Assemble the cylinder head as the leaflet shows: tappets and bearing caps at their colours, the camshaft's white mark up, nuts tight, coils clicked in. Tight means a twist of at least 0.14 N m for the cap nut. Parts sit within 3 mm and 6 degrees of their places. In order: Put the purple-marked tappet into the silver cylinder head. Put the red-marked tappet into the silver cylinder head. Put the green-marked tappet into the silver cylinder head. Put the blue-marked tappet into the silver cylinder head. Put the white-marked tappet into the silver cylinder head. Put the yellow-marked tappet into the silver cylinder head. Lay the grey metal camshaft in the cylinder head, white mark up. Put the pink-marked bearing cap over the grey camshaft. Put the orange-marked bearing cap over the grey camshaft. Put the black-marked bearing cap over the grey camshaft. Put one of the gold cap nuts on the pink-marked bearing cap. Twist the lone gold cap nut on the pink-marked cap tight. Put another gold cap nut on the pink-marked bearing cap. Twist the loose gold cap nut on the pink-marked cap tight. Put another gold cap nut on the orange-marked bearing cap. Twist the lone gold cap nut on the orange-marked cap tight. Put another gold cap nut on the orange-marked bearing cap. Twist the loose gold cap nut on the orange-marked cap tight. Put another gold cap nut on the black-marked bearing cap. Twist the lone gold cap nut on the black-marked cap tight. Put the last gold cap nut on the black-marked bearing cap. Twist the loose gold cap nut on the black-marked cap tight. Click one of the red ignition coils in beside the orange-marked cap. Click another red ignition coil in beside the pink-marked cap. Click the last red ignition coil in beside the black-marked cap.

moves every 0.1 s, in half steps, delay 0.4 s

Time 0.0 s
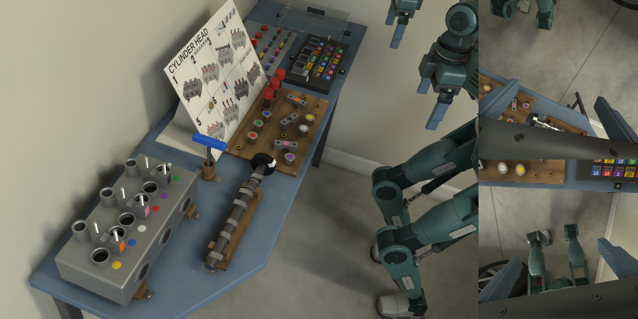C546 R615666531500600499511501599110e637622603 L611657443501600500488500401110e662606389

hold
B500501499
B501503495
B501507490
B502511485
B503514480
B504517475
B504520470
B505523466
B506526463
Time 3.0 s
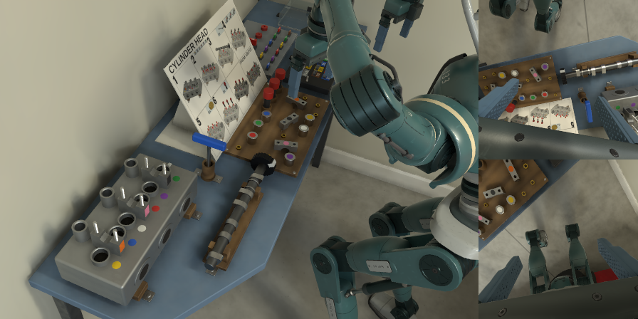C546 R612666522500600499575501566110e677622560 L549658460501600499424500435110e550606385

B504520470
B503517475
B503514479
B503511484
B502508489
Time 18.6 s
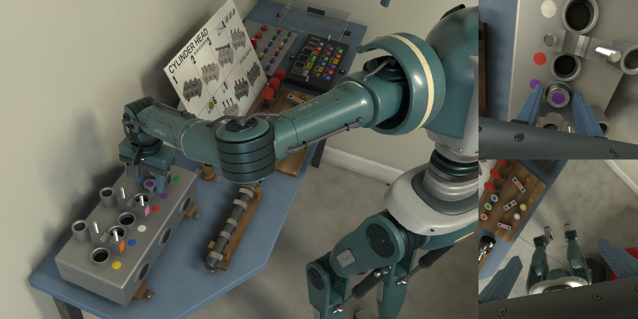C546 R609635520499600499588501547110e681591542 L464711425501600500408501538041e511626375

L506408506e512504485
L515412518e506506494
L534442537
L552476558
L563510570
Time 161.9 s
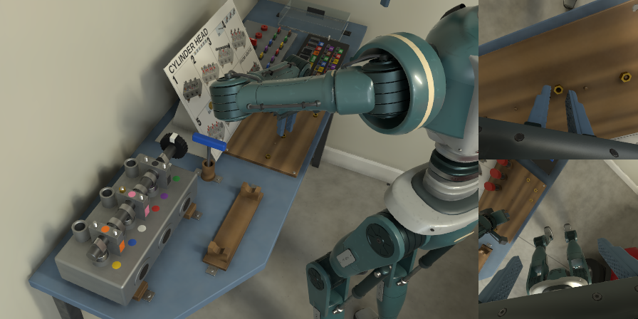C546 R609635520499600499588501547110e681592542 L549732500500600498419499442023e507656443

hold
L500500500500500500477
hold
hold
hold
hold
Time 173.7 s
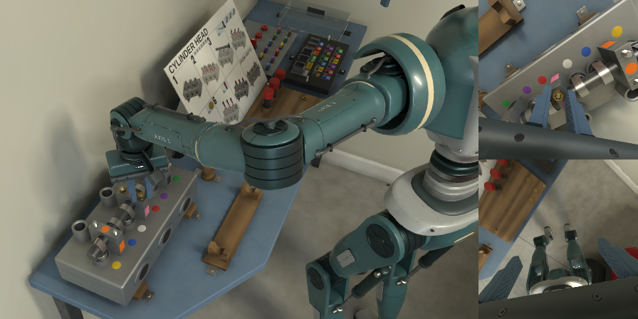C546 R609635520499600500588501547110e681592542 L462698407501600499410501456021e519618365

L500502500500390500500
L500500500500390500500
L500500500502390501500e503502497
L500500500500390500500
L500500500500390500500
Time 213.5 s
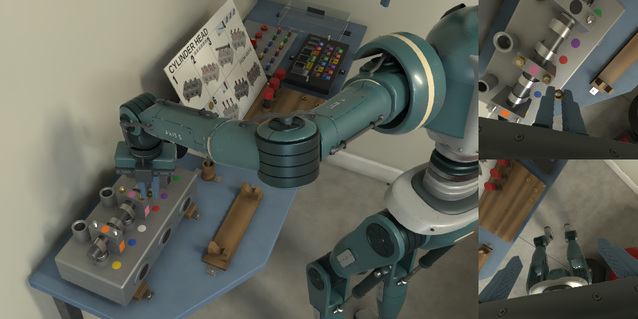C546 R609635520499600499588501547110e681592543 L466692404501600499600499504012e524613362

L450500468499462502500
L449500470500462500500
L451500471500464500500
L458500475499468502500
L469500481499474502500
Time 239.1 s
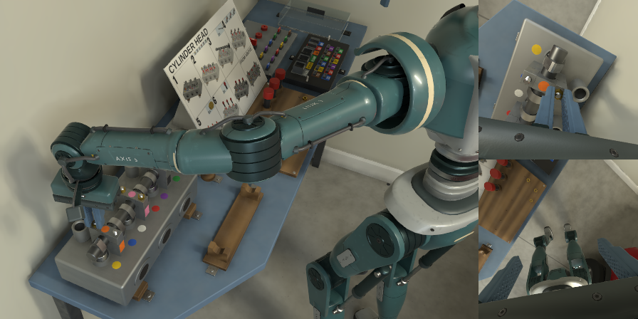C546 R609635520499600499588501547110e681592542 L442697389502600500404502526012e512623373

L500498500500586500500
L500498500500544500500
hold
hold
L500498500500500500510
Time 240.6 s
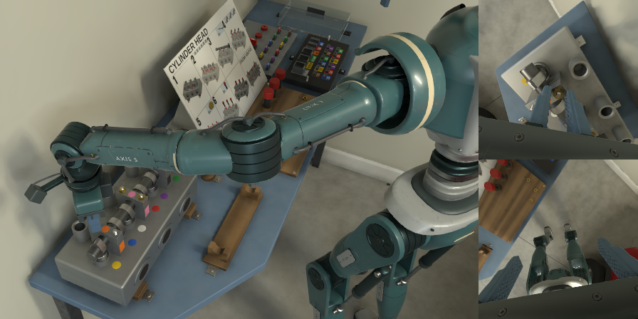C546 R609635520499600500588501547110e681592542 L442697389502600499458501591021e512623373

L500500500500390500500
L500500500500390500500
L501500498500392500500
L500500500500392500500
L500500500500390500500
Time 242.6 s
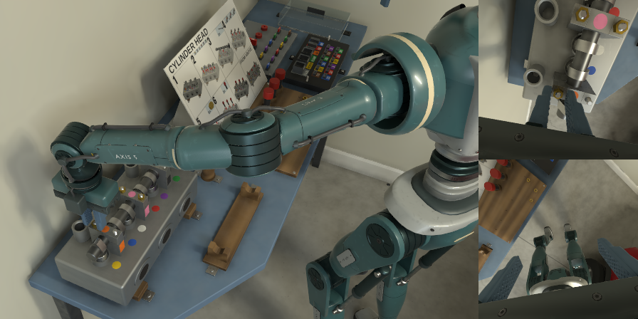C546 R609635520499600500588501547110e681592542 L442697389502600499597498474021e512621374

L500500500500434500500
hold
L500500500500496500500
L500500500500500500479
hold
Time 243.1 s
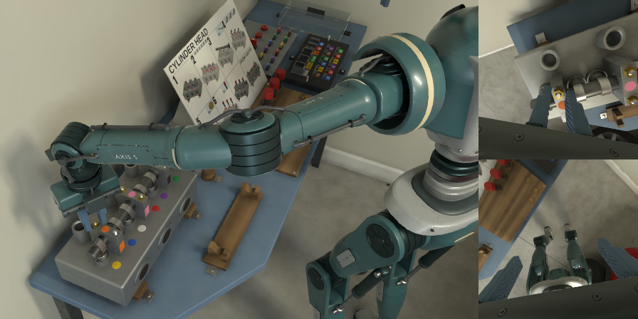C546 R609635520499600499588501547110e681592542 L442697389502600500577499564021e512621374

hold
hold
L500500500500508500500
L500500500500544500500
L500500500500584500500
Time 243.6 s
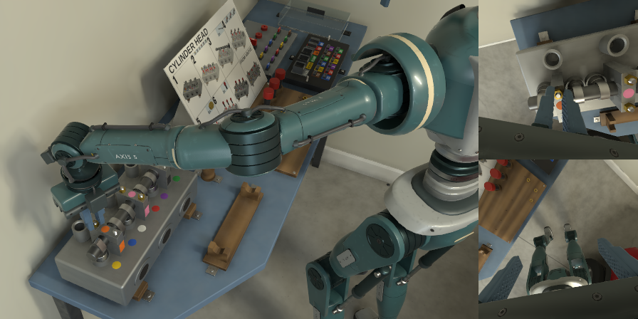C546 R609635520499600500588501547110e681592542 L442697389502600500574499567012e512621374

L500500500500604500500
L500500500500608500500
L500500500500606500500
L500500500500608500500
L500500500500608500500
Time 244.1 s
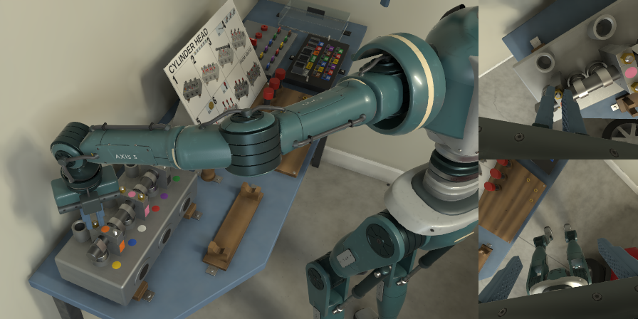C546 R609635520499600500588501547110e681592542 L442697389502600500595499532012e512621374

L500500500500608500500
L500500500500608500500
L500500500500608500500e501508496
L500500500500608500500
L500500500500608500500
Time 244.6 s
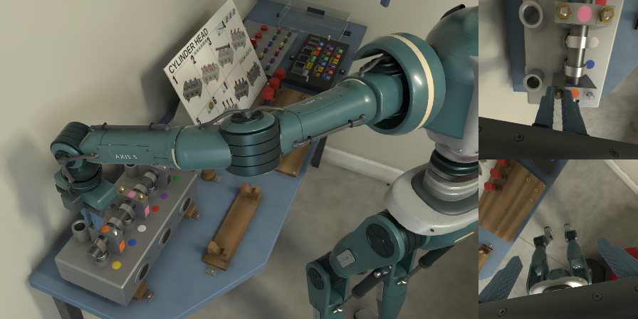C546 R609635520499600500588501547110e681592542 L442697389502600499579498439012e512621374

L500500500500608500500
L500500500500608500500
L500500500500608500500
L500500500500608500500
L500500500501608498500
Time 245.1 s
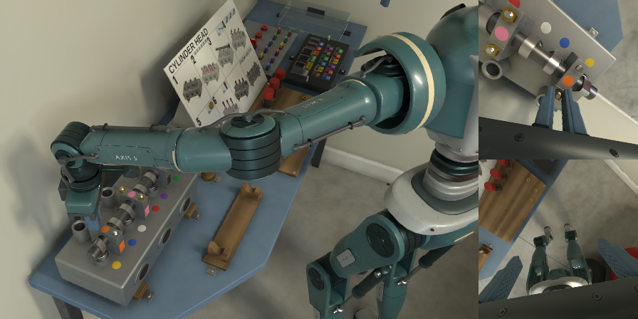C546 R609635520499600500588501547110e681592542 L442697389502600499492499400012e512622373

L500500500501608498500
L500498500500608500500
L500498500502608501500
L500498500502608501500e501506496
L500498500500600500500
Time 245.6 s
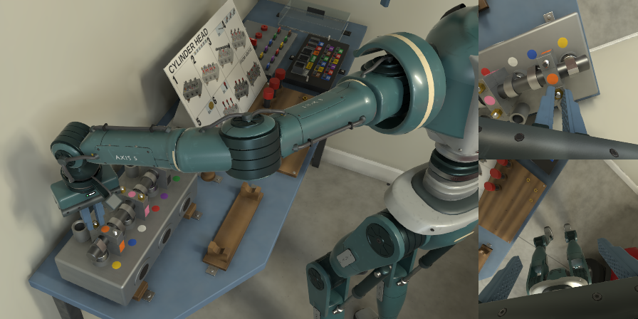C546 R609635520499600499588501547110e681592542 L442697389502600499412501452012e512622373

L500498500500564500500
L500498500500526500500
hold
hold
L502498501500504500511
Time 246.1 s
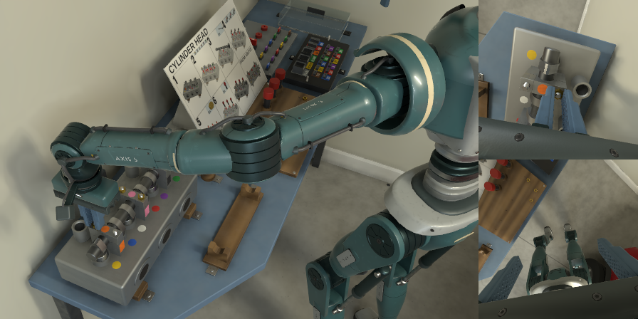C546 R609635520499600499588501547110e681592542 L442697389502600499409502541012e512623373

hold
hold
L500500500500500500500
hold
hold
hold
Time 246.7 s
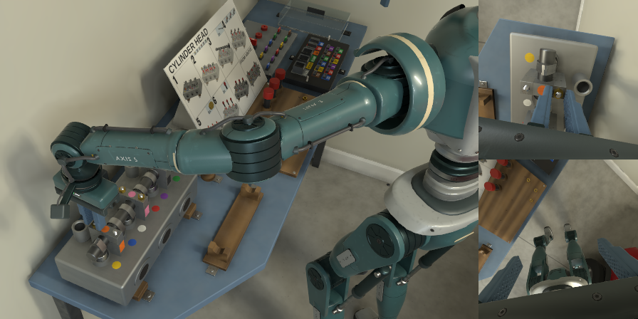C546 R609635520499600500588501547110e681592542 L442697389502600499411502546023e512623373

hold
L500502500
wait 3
L502486501
L508474507500498500500
L529474531500492500500
L551482554500488500500
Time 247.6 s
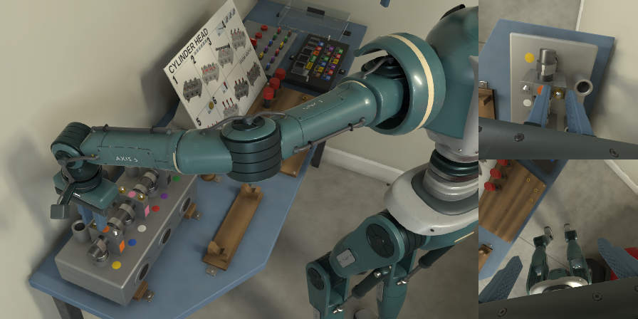C546 R609635520499600499588501547110e681592542 L442697389502600499411502546023e512623373

L567488569500484500500e527490469
L573492576500482500500e524494474
L576494581500482500500e519494481
L577492579501482498500e510496491
L578492580501482498500
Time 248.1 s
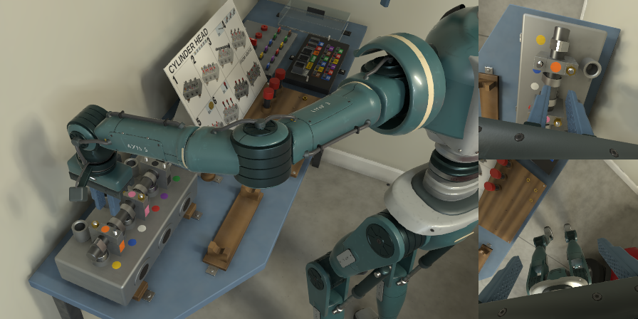C546 R609635520500600500588501547110e681592542 L450692396501600499409502540023e516621369

L578496582501482498500
L578500582501482498500
L574502580501482498500
L575506578501480498500
L577508579500480500500
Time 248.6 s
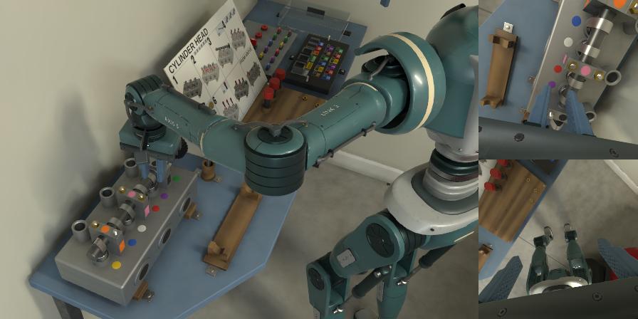C546 R609635520499600500588501547110e681592542 L471690417501600499403501525023e520619364

L577512579500482500500
L577516579501482498500
L575520578501480498500
L573522578500480500500
L573526576500482500500
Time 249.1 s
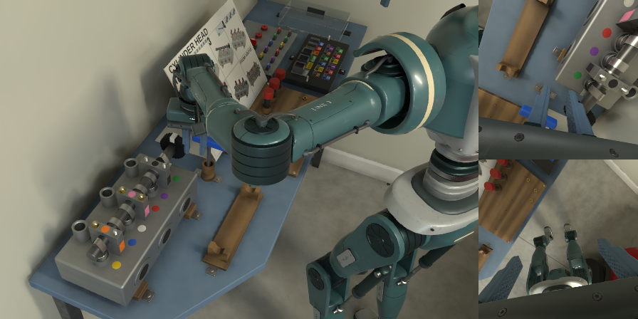C546 R609635520500600500588501547110e681592542 L491692438501600498400501508023e515620369

L575528577502482501500
L573530578502480501500
L573532578501480498500e469534597
L573532576501482498500
L573530578500482500500
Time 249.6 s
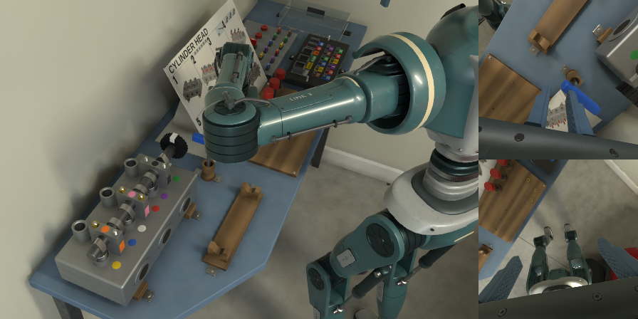C546 R609635520499600500588501547110e681592542 L511698459501600498400500491023e505626385

L573530576500482500500
L573530576500480500500
L573532576502480501500
L573530576502482501500
L573530576501482498500e531536601
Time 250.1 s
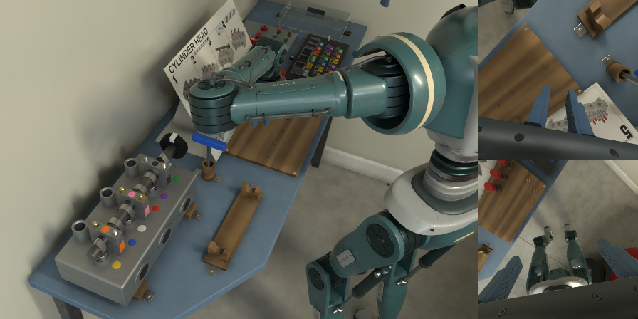C546 R609635520499600500588501547110e681592542 L530706479500600498403500474023e498635411

L573530576501482498500e537530597
L573530576500482500500
L573530576502482501500
L573530576502482501500
L571530575501482498500
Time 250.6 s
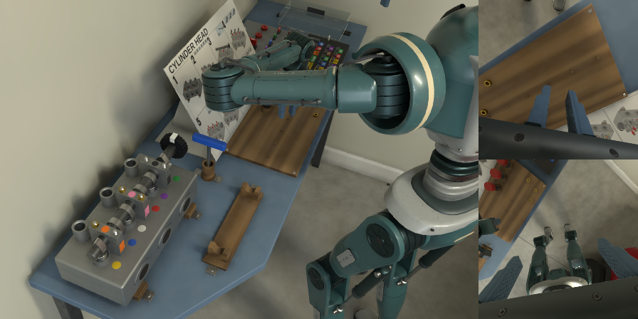C546 R609635520499600500588501547110e681592542 L549714500500600498409499458023e502647440

L565530569501484498500
L554530559502486501500
L533530534502492501500e540512533
L514528515502496501500
L502518505
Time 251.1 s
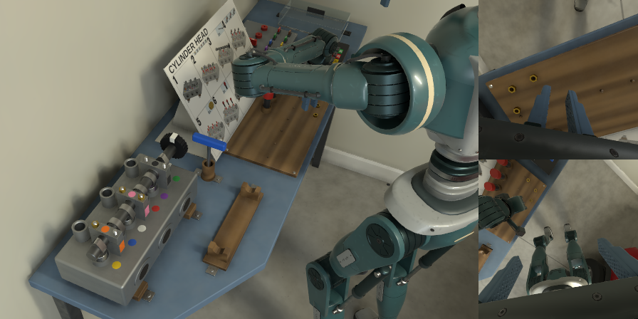C546 R609635520500600500588501547110e681592542 L569723520500600498418499443023e517655464

hold
hold
hold
L501510498
L502520494
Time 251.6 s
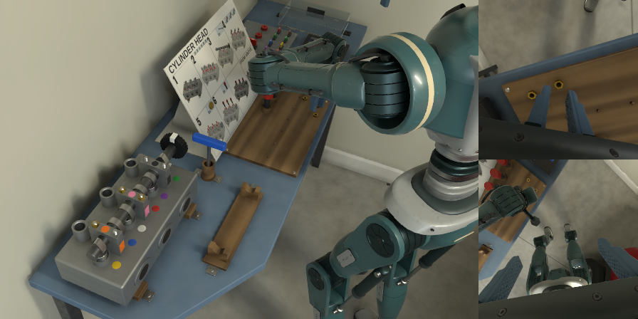C546 R609635520499600500588501547110e681592542 L575729526500600499421499439023e527659471

L502526494
L501524498
L502522501
L502518501
L501512498
hold
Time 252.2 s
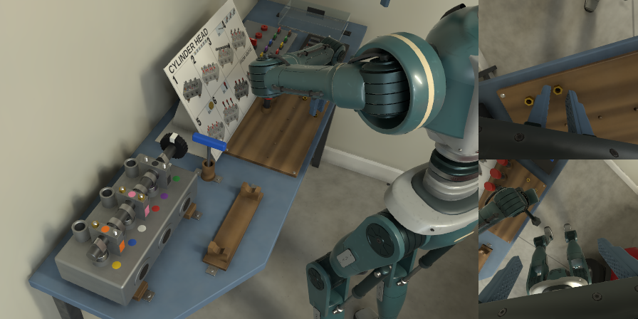C546 R609635520499600499588501547110e681592542 L575733525500600499421499439023e528661471

L500500500
L500500500500500500477
hold
hold
hold
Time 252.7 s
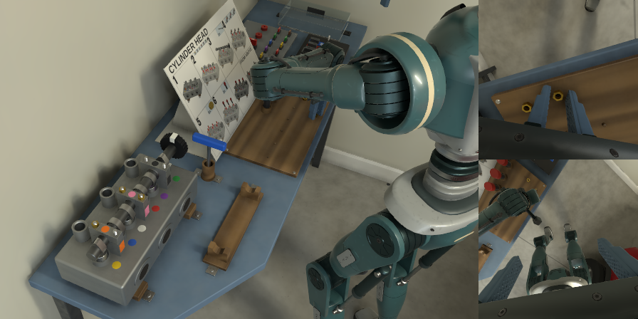C546 R609635520499600500588501547110e681592542 L576736525500600499421499439023e529663470

hold
hold
L500482500
L496464499
L489446490500492500500
L479440476498484499500
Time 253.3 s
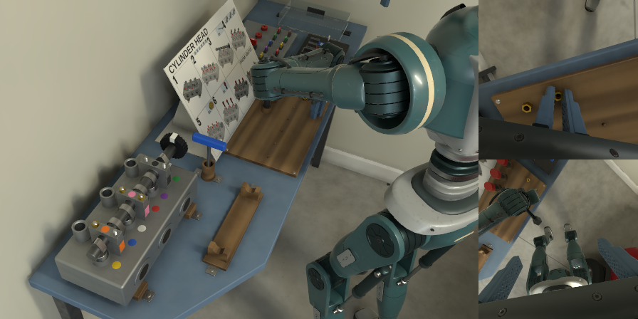C546 R609635520499600500588501547110e681592542 L576736525500600499421499439012e529663470

L465450461498474499500e452476467
L455464447500466500500e447480452
L449474440500462500500
L447478439498462499500
L447480439498462499500
